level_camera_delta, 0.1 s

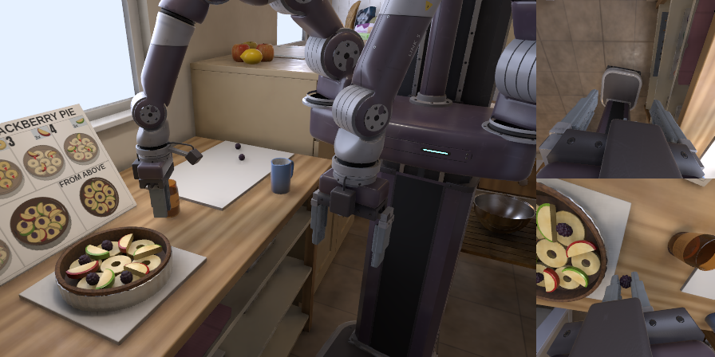R -233 415 741, 0 100 1, 1 -1 100, 21. L 131 359 521, 0 100 0, -81 0 59, 94. Base. Camera 502, 0 42 91, 100 0 0

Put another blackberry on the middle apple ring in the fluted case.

R474499449499500501495 L500500500500500500500 B500500500
